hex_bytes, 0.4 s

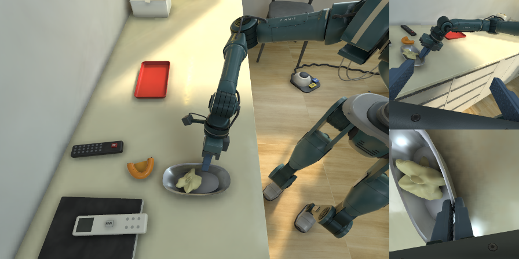R 16 588 261, -21 89 -40, 10 43 90, 5. L 397 329 96, -70 25 67, 69 0 72, 110. Camera 1478, -2 83 56, 100 3 0

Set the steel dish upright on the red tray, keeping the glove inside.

87E7A667A7F0830864FFF800800800800800800000
